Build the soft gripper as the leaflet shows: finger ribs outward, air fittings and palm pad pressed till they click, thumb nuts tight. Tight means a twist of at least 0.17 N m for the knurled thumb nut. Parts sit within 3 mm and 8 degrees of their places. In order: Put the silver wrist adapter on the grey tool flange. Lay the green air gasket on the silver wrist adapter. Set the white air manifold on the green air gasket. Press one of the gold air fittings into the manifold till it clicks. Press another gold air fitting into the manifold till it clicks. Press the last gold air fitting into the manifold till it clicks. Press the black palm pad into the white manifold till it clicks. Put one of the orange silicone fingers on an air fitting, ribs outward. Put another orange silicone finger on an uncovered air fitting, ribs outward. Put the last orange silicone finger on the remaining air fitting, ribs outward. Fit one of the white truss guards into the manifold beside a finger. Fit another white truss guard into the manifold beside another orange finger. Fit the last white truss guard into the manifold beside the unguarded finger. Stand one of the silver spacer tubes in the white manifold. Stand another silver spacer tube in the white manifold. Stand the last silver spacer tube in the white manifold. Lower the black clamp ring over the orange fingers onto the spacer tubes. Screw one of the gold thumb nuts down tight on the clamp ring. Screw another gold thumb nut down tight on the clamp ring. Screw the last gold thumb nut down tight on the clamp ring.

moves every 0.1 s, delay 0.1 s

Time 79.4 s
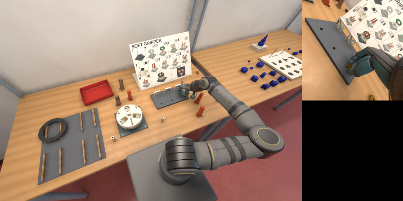C553 R547653378500600500439500579013t513526605i518552606m503552606e586598284

Rt500505500i500494500m500494500
Rt500505500i500494500m500494500
Rt500501499i500493499m500498499
Rt500505498i500496498m500498498
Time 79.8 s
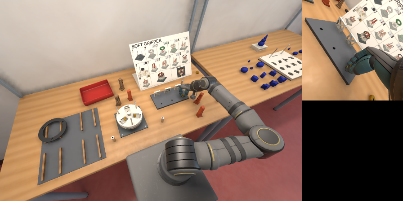C553 R547653378500600500439500579005t513529605i518547606m503547606e586598284

Rt500511496i499494497m501497498
Rt501515495i499494497m501496498
Rt501512496i499495498m501497499
Rt501510497m500496498
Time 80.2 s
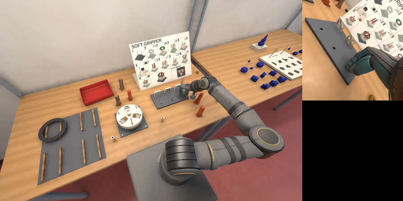C553 R547653378500600500439500579004t513531604i518546605m504548605e586598284

hold
hold
hold
hold
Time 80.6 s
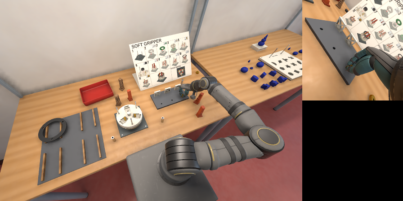C553 R547653378500600500439500579004t513531604i518546605m503548605e586598284

R500498501
R500489501
R498477500500499499500e499493500
R489467496500496499500e499490498
R477462491500492500500
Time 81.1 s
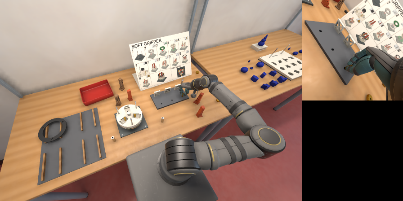C553 R547649378500600500438500579004t513531604i518546605m503548605e586597284

R465461486500488500500
R456462482500484500500
R450463480500482500500t501511496i500494497
R446465478500481500500t502513496i500493497m501495498e496491512
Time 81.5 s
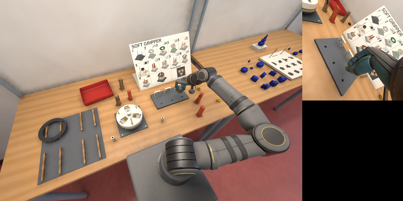C553 R536636374501600500428500570004t513531604i518546605m503548605e585592284

R444467477499480500500t502514495i499492497
R442469476499480500500
R441471476499479501500m500494497
R440474475500479501500
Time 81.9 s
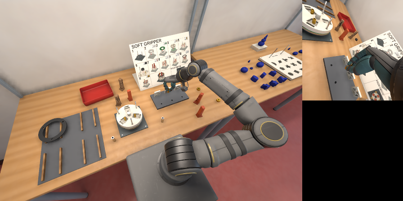C553 R518626366501600500415501552003t513531604i517546605m504548606e583589289

R439477475500478501500e488493530
R438480475500478500500e485494534
R438484475499478500500
R437487474499478500500
